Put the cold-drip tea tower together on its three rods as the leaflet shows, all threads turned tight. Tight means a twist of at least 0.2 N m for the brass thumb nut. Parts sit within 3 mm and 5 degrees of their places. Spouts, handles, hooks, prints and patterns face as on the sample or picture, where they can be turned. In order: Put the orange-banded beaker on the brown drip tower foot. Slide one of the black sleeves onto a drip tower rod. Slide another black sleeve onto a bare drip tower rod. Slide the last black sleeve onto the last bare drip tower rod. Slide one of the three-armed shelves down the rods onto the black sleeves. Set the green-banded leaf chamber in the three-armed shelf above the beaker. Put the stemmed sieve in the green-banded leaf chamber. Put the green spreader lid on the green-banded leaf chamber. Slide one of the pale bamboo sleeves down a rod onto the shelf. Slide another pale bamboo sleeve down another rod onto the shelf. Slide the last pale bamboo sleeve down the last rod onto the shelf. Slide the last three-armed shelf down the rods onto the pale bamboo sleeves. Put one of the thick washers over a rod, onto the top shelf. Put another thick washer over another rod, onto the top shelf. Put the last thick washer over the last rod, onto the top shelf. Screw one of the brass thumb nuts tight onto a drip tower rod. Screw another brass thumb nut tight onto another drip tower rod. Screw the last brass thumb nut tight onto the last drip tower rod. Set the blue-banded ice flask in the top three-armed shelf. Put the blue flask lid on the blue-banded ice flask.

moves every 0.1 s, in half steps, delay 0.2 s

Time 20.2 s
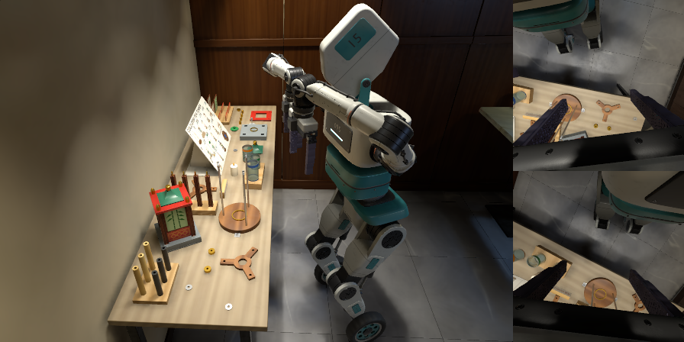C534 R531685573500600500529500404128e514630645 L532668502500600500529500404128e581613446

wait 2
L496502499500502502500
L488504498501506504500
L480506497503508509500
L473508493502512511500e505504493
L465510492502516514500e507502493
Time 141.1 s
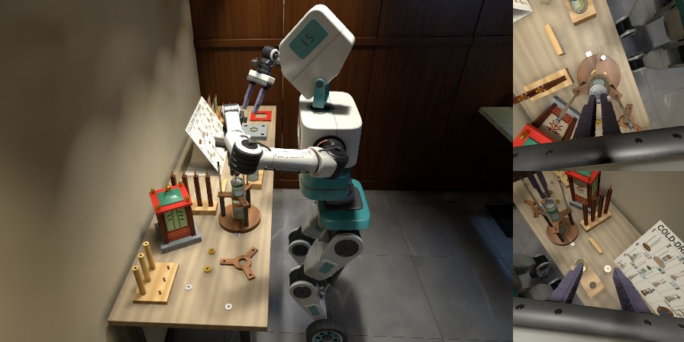C534 R484677628462586467434500575061e559657692 L472705540500600500595500468010e487639467

L494508497
L494508499
hold
L496508501
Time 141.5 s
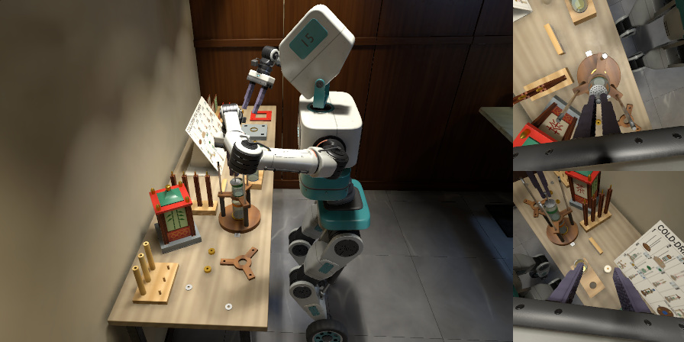C534 R484677628462586467434500575061e559657692 L471705540500600500595500468010e487639467

hold
L499506504
L499508504
L499508504
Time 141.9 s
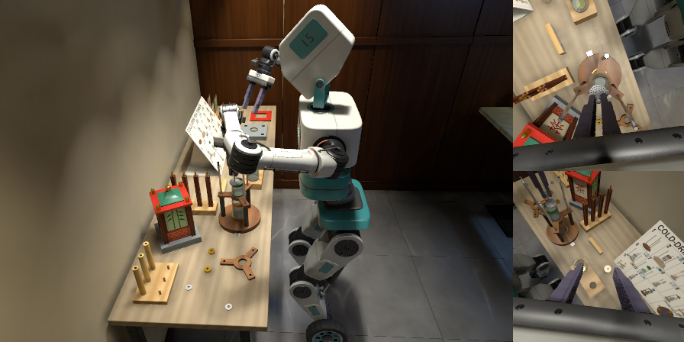C534 R484677628462586467434500575061e559657692 L470705541500600500595500468010e487639467

L502508502
L504506503
L506508503
hold
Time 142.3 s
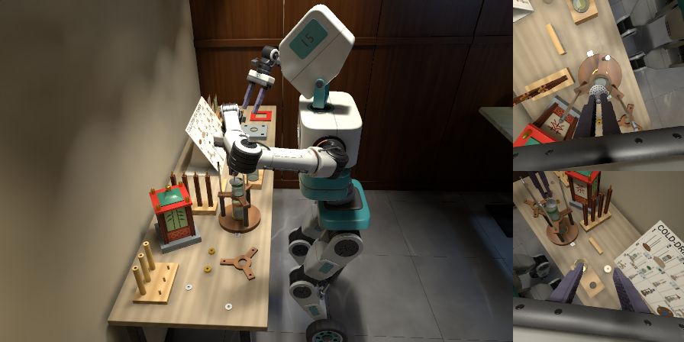C534 R484677628462586467434500575061e559657692 L471705541499600500595501469010e487639468

L504506501
L506508499
hold
L505506497
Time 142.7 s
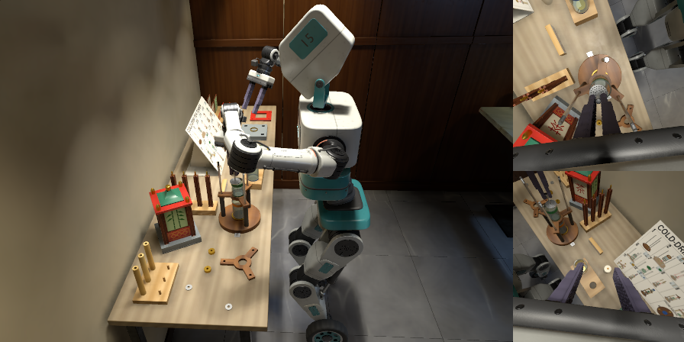C534 R484677628462586467434500575061e559657692 L471705542499600500595501468010e487639468

L505508497
L503508496
L503508494
L503508494
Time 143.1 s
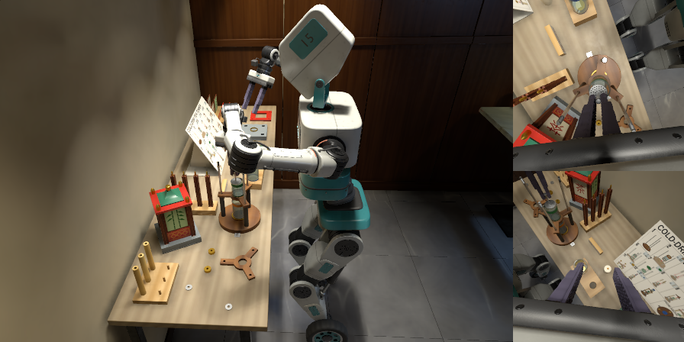C534 R484677628462586467434500575061e559657692 L472705541499600500595501468010e487639467

L503508494
L501508494
L499508494
hold
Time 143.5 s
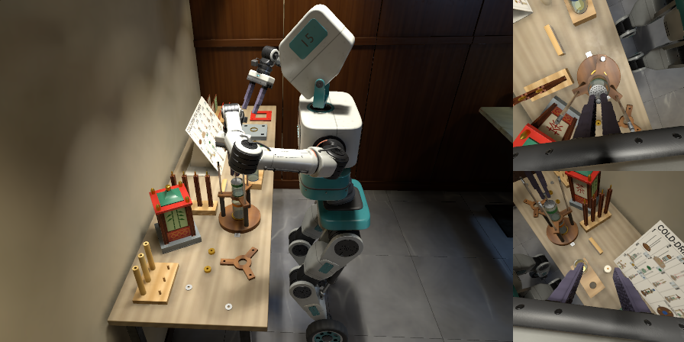C534 R484677628462586467434500575061e559657692 L472705541499600501595501468010e487639467

L497508495
L495508495
L494508497
hold
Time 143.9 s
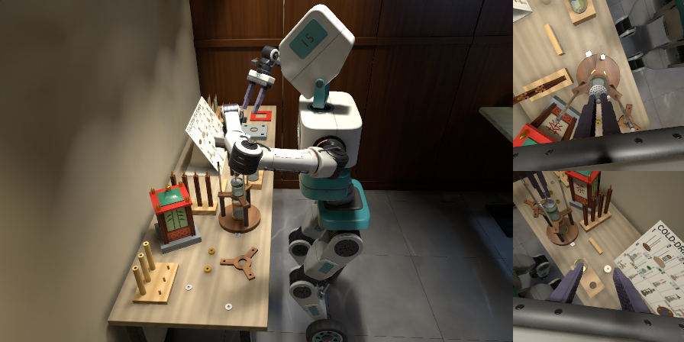C534 R484677628462586467434500575061e559657692 L472705540500600500595500468010e487639466

L496508497
L496508499
L496508501
L496508501
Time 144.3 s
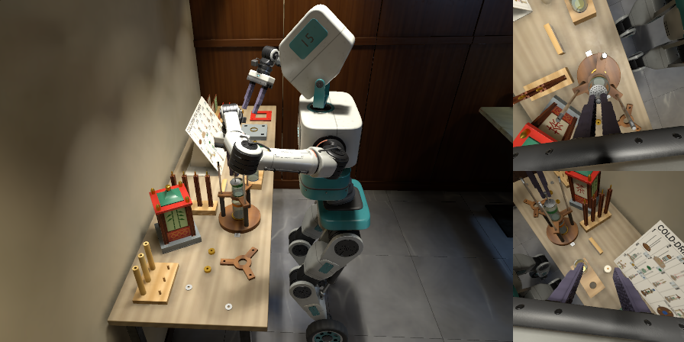C534 R484677628462586467434500575061e559657692 L471705540500600500595500468010e487639467

L498506502
L498508502
L499508504
hold
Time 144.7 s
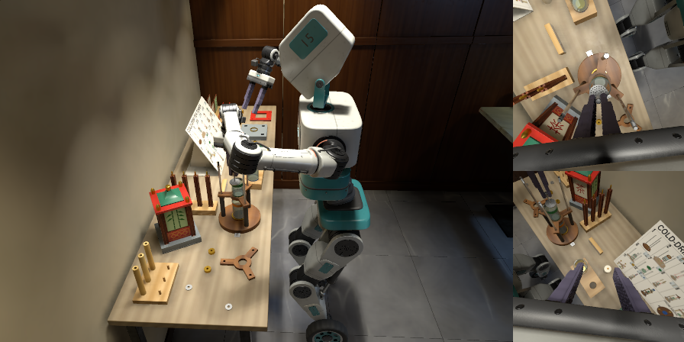C534 R484677628462586467434500575061e559657692 L470705541500600500595500468010e487639467

L501506504
hold
L504508503
L504508501
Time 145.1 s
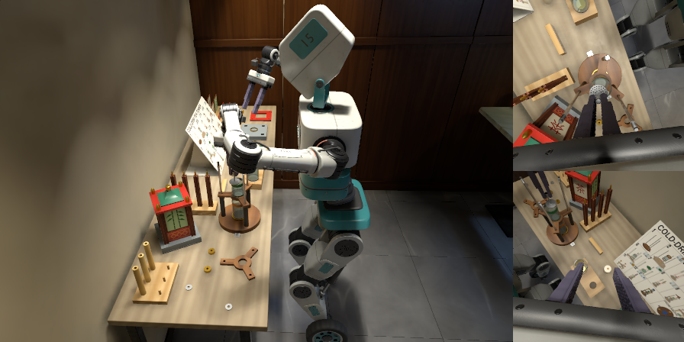C534 R484677628462586467434500575061e559657692 L471705541499600500595501468010e487639468

L506508501
L506506499
L505508497
L503508494
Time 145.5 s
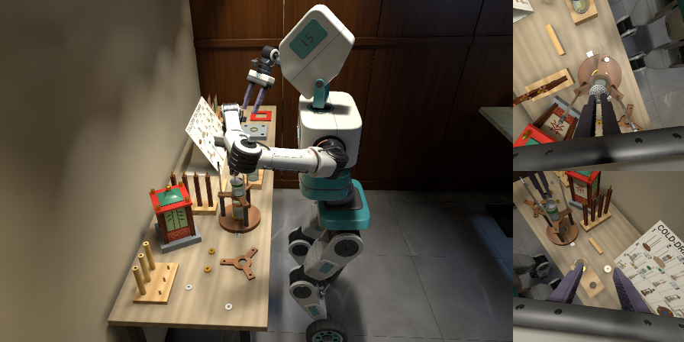C534 R484677628462586467434500575061e559657692 L471705542499600500595501468010e487639468

L501508492
hold
L499508496
L498508498498504500500
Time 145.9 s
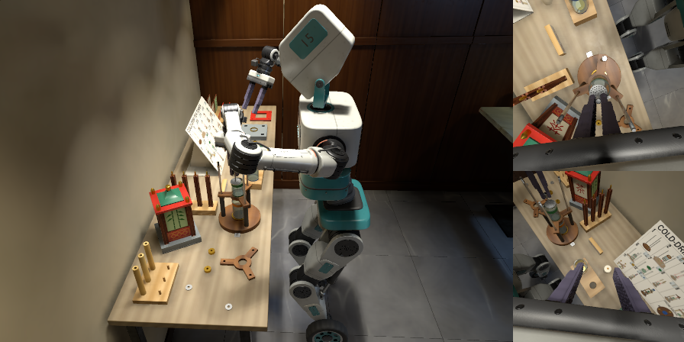C534 R484677628462586467434500575061e559657692 L471705541499600501595501468010e487639467

hold
L498508498500498500500
L498508498500494500500
L498508500500494500500
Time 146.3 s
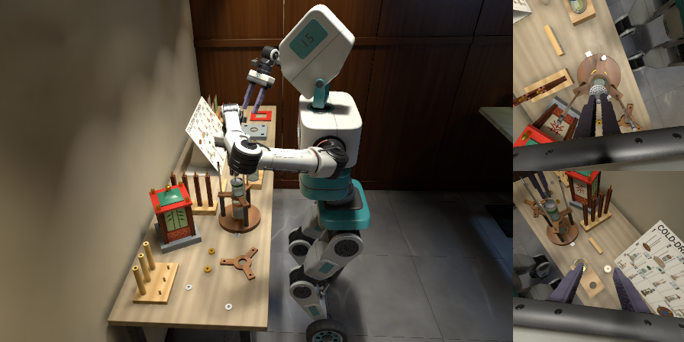C534 R484677628462586467434500575061e559657692 L471705541500600500595500468010e487639467

L500508500498500500500
L500506500500506500500
L498508500500506500500
L500508500
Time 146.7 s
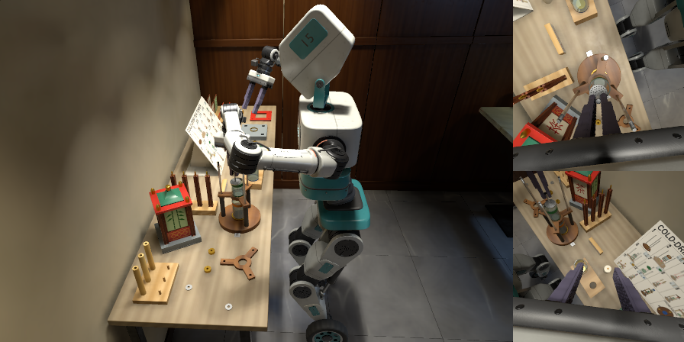C534 R484677628462586467434500575061e559657692 L471705541500600500595500468010e487639467

L500508500500496500500
L500506502500492500500
L502508500500496500500
L502508500500504500500
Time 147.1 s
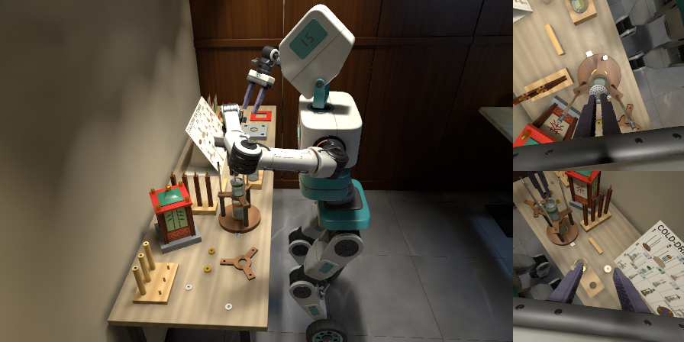C534 R484677628462586467434500575061e559657692 L471705541499600500595500470010e487639467

L502508498500508498500
L502506498500504498500
L503508496500496500500
L503508496500492500500
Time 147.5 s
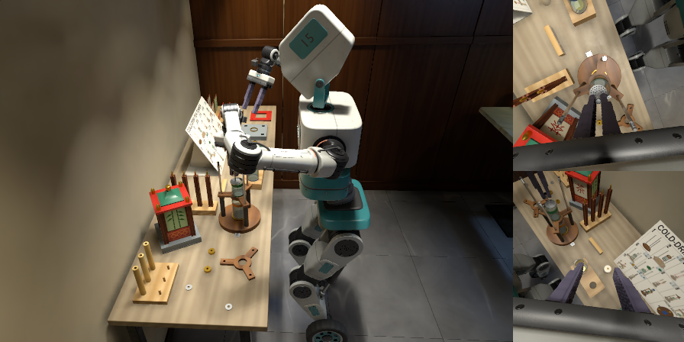C534 R484677628462586467434500575061e559657692 L471705541500600500594500467010e487640467

L501508496
L501508496498502498500
L501508496498508498500
L498508498
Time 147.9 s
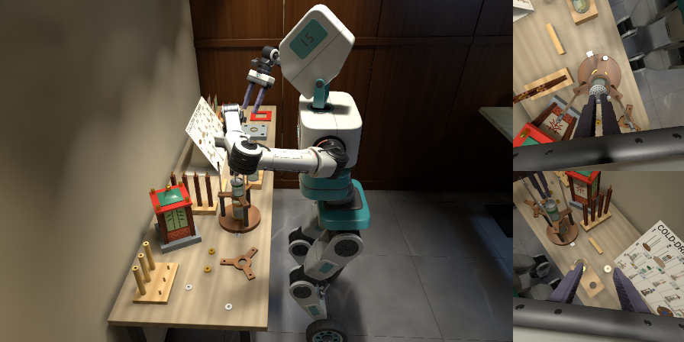C534 R484677628462586467434500575061e559657692 L471705541500600500595501469010e487640467

L498508498500498500500
L498506498500492500500
L498508500
L498508502498502500500
